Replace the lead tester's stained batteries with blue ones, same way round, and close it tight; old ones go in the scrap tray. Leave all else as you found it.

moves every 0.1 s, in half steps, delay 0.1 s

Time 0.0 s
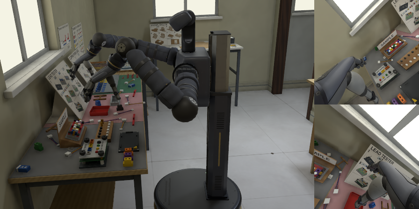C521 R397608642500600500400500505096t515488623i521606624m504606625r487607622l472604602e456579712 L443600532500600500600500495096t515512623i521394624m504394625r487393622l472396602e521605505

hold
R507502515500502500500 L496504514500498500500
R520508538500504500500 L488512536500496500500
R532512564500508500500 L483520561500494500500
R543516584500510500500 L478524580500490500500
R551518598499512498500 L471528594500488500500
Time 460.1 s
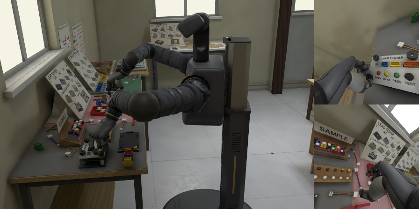C521 R441628621500600500409500541029t515516624i515578626m506543574r490540566l478539560e484585689 L438651519501600500576500565016t517468624i523438625m507437625r490458557l478458551e487585462

L502502499501602502500r500500502l501501502
L502502499501596502500
L500500497501572502500
L499500498501534502500
L499502498503510500500
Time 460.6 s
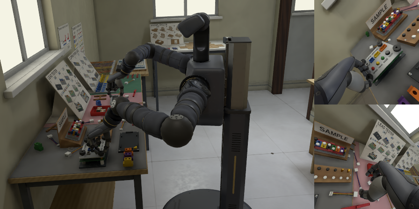C521 R441628621500600500409500541029t515516624i515578625m506543574r490540566l478539560e485585689 L438651519500600499599500483016t516468624i523437625m507438625r490458558l479459553e511600450

hold
Lt500495499r500500501l500500501
hold
Lt500498499i500501499m500501499
Lt500501500i499500500m500501500r500500499l500500499
Lt500502500i500498500m500498500
Lt500503500i500497500m500497500
Lt500504500i500496500m500496500
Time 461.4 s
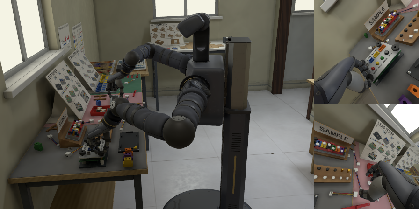C521 R441628621500600500409500541029t515516624i515578626m506543574r490540566l478539560e484585689 L438651519500600500598500478017t514469624i523437625m507438625r490458559l478459553e512601450

Lt500504500i500496500m500496500
Li500498500m500496500r500500501l500500501
Lt501502500r500501504l501501504
L500486500500498500500r500501504
L499462498500496500500r500501505l500500503
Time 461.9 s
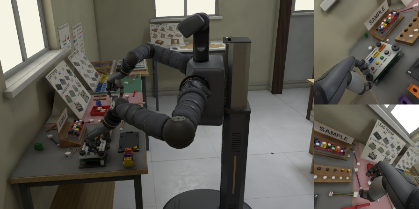C521 R441628621500600500409500541029t515516624i515578626m506543574r490540566l478539560e484585689 L438651518500600500598500479026t514474624i523432625m507432625r490459560l478460554e512601450

L488446479500484500500t501509500i501491500m500491500r500501503l500500502
L471442449500462500500t501518500i501483500m500483500
L456444425500452500500t500524500i500476500m500477500r500500502l500500501
L448448411500460500500t500526500i500474500m500475500l500500501
L448450408499472498500t500522499i500481500m500478500
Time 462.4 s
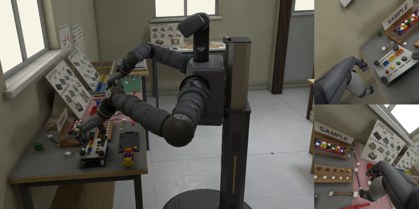C521 R441628621500600500409500541029t515516624i515578626m506543574r490540566l478539560e484585689 L432638509500600500600500503060t515490624i524416625m507415625r491460565l479460558e512600450

L453454417499480498500i500489499
L460462432498484501500i500495499l500501501
L470470447498488501500
L482480466498494501500
L493492485
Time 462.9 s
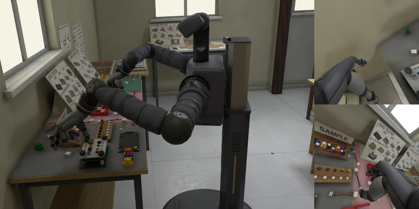C521 R441628621500600500409500541029t515516624i515578626m506543574r490540566l478539560e484585689 L420627488500600500598500522096t515512623i524395624m507394625r491460566l478461559e510598450

hold
hold
L500500500500498500500
L500500500
hold
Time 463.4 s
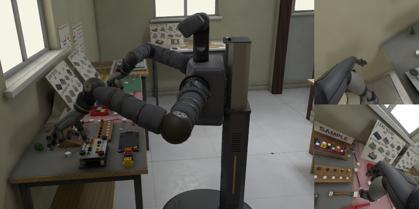C521 R441628621500600500409500541029t515516624i515578625m506543574r490540566l478539560e484585689 L419626486500600500597500523096t515512623i524395625m507394625r491460566l478461560e510598450

hold
hold
hold
hold
hold
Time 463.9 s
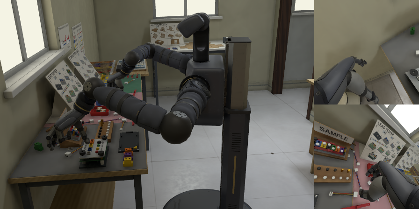C521 R441628621500600500409500541029t515516624i515578625m506543574r490540566l478539560e484585689 L419626486500600500597500523096t515512623i524395625m507394625r491460566l478461560e510598450

hold
hold
hold
hold
hold
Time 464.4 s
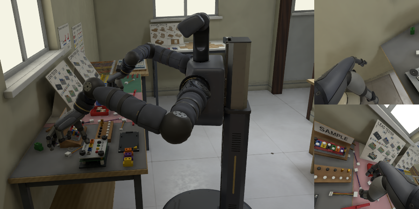C521 R441628621500600500409500541029t515516624i515578626m506543574r490540566l478539560e484585689 L419626486500600500597500523096t515512623i524395625m507394625r491460566l478461560e510598450

done
